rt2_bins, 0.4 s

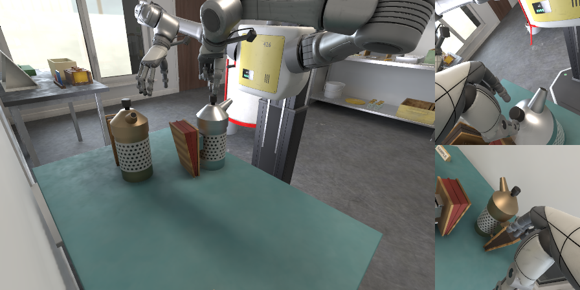R 523 -141 243, 0 0 -100, 91 42 0, 103, tips 9 -8 133, 25 111 135, 6 111 135, -11 111 131. L 450 88 277, 0 0 -100, 44 90 0, 22, tips 14 -24 133, 17 -76 135, 7 -48 72, -11 -45 65. Camera 920 630 461, -60 -65 -47, -75 66 4

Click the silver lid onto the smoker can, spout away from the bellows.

0 128 128 128 128 128 128 3 128 128 128 128 128 128 128 128 128 128 128 128 99 128 174 128 128 128 202 128 127 129 128 129 128 128 128 130 127 128 131
